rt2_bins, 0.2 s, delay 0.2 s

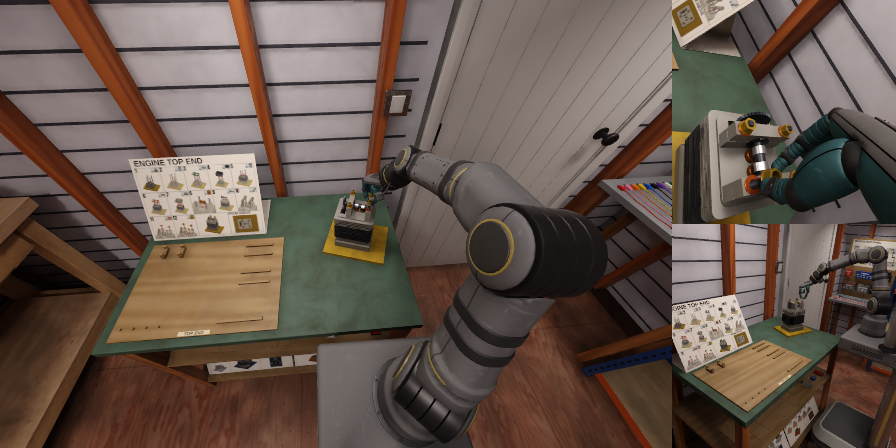R 525 21 249, 0 -1 -100, 89 46 0, 2, tips 13 29 104, 13 50 105, 6 38 53. Base. Camera 17 154 746, 65 -4 -76, -6 -100 0

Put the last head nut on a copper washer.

0 128 126 125 154 140 129 255 128 128 128 128 128 128 128 128 128 128 128 128
